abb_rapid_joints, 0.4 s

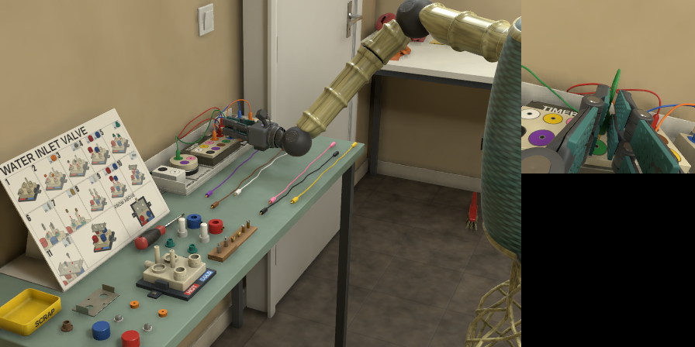R joints 96 38 42 90 -20 66 140, 986 -316 97, 99 -12 1, -12 -99 0, 10. Torso joints 686. Base. Camera -24 1583 906, 39 -82 -41, -90 -43 0
MoveAbsJ [95.7,37.7,42.0,90.1,-20.5,65.8,140.3], vmax, fine, tool0;
g_MoveTo 10.0;
Set_torso [686.5];
Set_base [0.0,0.0,0.0];

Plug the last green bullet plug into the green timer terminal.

MoveAbsJ [95.3,37.6,42.0,89.7,-20.3,65.9,140.2], vmax, fine, tool0;
g_MoveTo 6.0;
